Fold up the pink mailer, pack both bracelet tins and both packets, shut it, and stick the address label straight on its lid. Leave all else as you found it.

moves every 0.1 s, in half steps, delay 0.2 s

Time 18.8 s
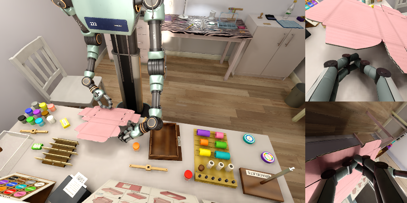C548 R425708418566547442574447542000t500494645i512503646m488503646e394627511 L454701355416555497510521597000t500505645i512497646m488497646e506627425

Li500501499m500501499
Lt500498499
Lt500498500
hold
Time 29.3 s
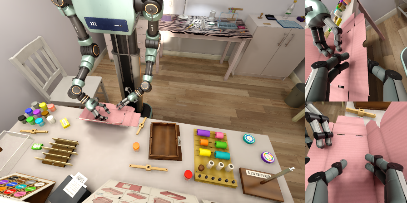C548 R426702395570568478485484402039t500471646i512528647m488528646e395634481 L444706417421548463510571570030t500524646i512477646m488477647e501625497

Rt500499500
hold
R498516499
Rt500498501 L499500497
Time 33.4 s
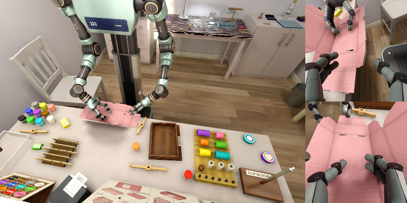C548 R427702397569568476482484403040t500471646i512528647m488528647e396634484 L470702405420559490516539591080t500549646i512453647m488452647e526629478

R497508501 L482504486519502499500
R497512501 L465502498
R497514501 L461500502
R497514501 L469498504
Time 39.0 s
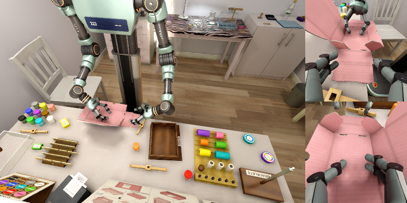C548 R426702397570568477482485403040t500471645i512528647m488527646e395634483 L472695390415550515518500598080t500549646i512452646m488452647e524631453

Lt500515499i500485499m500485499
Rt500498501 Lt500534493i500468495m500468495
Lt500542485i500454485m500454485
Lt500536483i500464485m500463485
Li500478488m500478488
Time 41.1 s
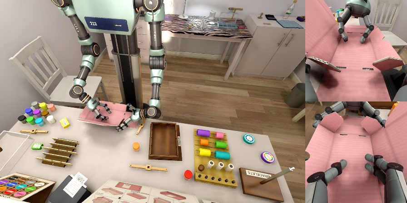C548 R426702397570568477482486403040t500471645i512528647m488527646e396634483 L450703394411541518520500598126t500601626i512397628m488399630e508634448

Lt500502499
hold
Lt500501500m500509505
Lm500513508
Lm500513509
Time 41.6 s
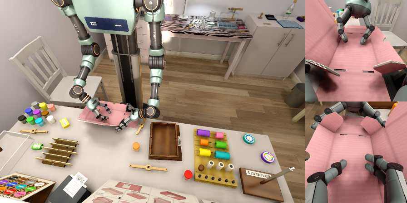C548 R426702397570568477482486403040t500471645i512528647m488527646e395634483 L449703394410541517519500598126t500602625i512397628m488401631e508634449

Lm500512508
Lm500513508
Lm500513508
Lm500503501
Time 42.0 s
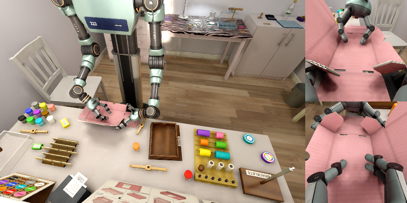C548 R426702397570568477482486403040t500471645i512528647m488527646e395634483 L449703394410541517519500598126t500602626i512397628m488417641e508634449

Lt500493505i500506505m500503501
Lt500486509i500511508m500509503
Lt500481512i500514510m500516506
Lt500486509m500517506
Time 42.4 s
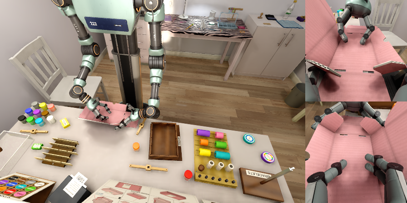C548 R426702397570568477482486403040t500471645i512528647m488527646e395634483 L449703394410541518519500598126t500597629i512400630m488420642e507634449

L497500501t500489506i500512507m500519506
L499498502t500487507i500514506m500521507
Lt500485508i500514505m500524507
L501498503t500488507i500513505m500521506
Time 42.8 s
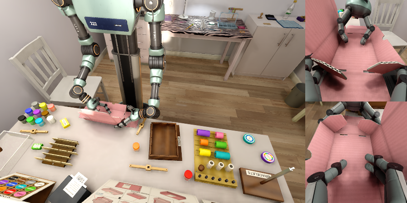C548 R426702397570568477482486403040t500471645i512528647m488527646e395634483 L450703394410541517519501598126t500584638i512415640m488430646e508634449

Rm500501501 Li500509504m500521505
L500498504t500486506i500514506m500528502
Lt500486506i500514506m500529502
L502498505t500485506i500515506m500530501
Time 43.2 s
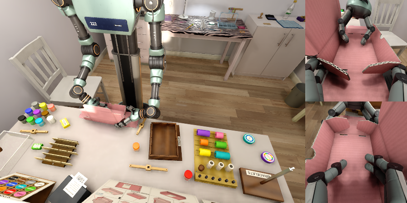C548 R426702397570568477482485403040t500471645i512528647m488527647e396634483 L450702393411541518520500598126t500576643i512427644m488434648e508634448

Rm500502500
Rt500499501 L501498507m500527501
Lt500488504i500512504
Rm500503499 L501496507
L503496506i500513504m500528501
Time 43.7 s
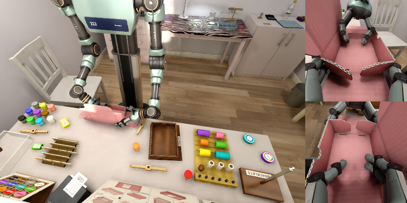C548 R427702397570568477483485403040t500470646i512528647m488527647e396634483 L450702393411541518520499598123t500574645i512431647m488437648e508634448

Rm500504499 L503494506
L503494504
Rm500506500 L503494504i500514504
Rt500500501m500507501
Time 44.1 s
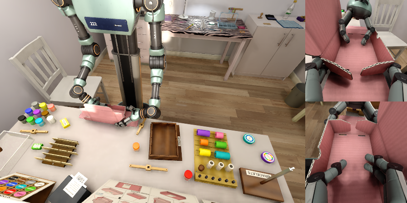C548 R427702397570568478483485403039t500470646i512528647m488525646e396634483 L451702393410541518519500598123t500574645i512431647m488437648e508634449

Rm500508501
L503494504t500488504i500515504m500528501
Rm500508501
R497510501t500499500i500501499m500510500 L503496504
R492500507496504503500i500501500 L503500504
R482488513496506503500t500498500m500510500 L503502504
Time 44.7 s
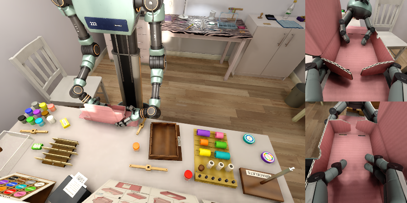C548 R427702397570568478483485403039t500471646i512528647m488526646e396634484 L451702393410541517519500598123t500575644i512432648m488438648e509634449

R470474518i500501500m500509500
R460462520495502502500 Li500510503m500523501
R447460520
R440462516m500503500 Lt500477507i500511503m500529498
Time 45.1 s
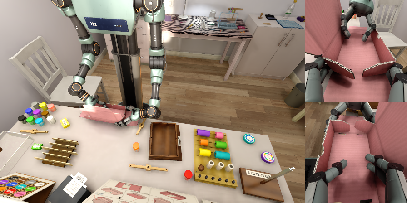C548 R423699399568568475481484403042t500471646i512529647m488532647e395634488 L450702394410540518519500598121t500578643i512436649m488442648e508634449

R439462513500500500500t500500499m500500501
R435470516504500500500m500498500
R427486523510500503500t500501500m500497500 Lt500478506i500506501m500530499
R423504530515500506500m500496499
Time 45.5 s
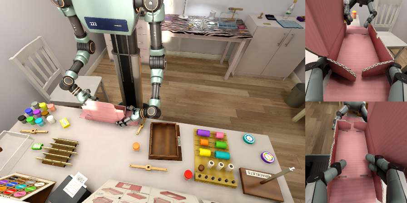C548 R409691403568569475481483403045t500469645i512529646m488535647e382633495 L451702394410541518519499598117t500576644i512442651m488442648e509634449

R423514532521502507500m500496500
R428518530521502507500m500496500
R441516526517500507500
R461512518511500506500
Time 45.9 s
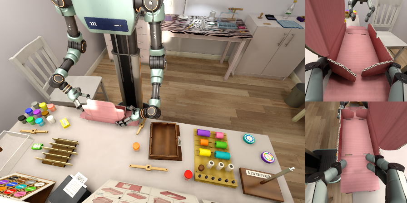C548 R393693409565575484480495402042t500470646i512529646m488530647e367632495 L451702394411541518519499598117t500575644i512441650m488442647e509634449

R482504509505500503500
R495500504
hold
hold
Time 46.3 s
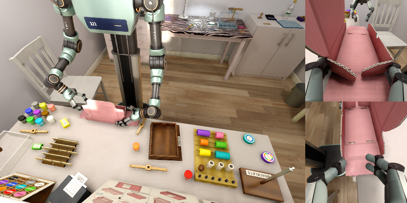C548 R387695412563577488480500402042t500470646i512529646m488529647e363631495 L451702394411541518519499598117t500575644i512441650m488442647e509634449

R504508522500498500500t500498500i500502500m500502500
R510516541500496500500
R525520538500496500500
R541518517500496500500
R547516495
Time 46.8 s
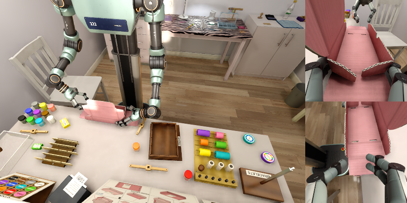C548 R389697417563577489482500402045t500469646i512530646m488530647e364630499 L451702394411541518519499598117t500575644i512441650m488442647e509634449

R543514482
R524508472
R508500463
R503496456
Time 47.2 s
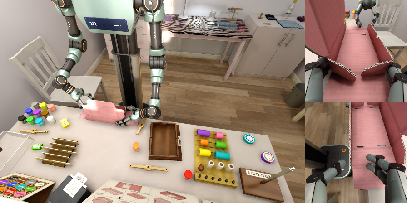C548 R397701415563577490483500401045t500468646i512531646m488531647e373633495 L451702394411541518519499598117t500575644i512441650m488442647e509634449

R511494458
R522494462
R526494471t500502499
R521496482
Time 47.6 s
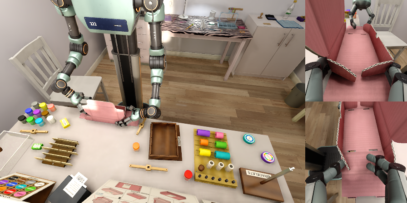C548 R399700407563577490484500401046t500467646i512531646m488531647e376634487 L451702394411541518519499598117t500575644i512441650m488441647e509634449

R506498489
R479498498t500502500
R452498506
R434500511
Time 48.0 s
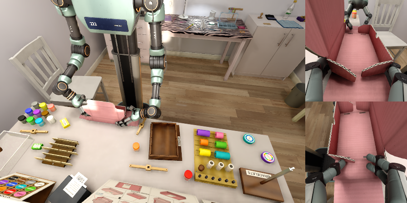C548 R402700403563577490484500401046t500468645i512531646m488531647e377635485 L451702393411541518519499598117t500575644i512441650m488441647e509634449

R431500511t500499500
R436498510
R449498507
R469498504
